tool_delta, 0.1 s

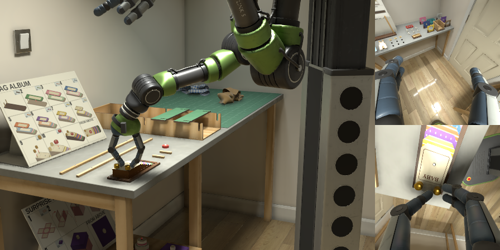R -186 488 1525, 2 100 0, 100 -2 -5, 18, tips 0 -18 145, 12 17 146, -12 17 146. L -141 24 1007, -73 57 -38, -47 -1 88, 126, tips 0 75 145, 12 -74 147, -12 -74 147. Base. Camera 547, 0 24 97, 100 0 0

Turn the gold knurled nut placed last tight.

R499498507502500466500t500500500i500501500m500500500 L500500500 B500500500
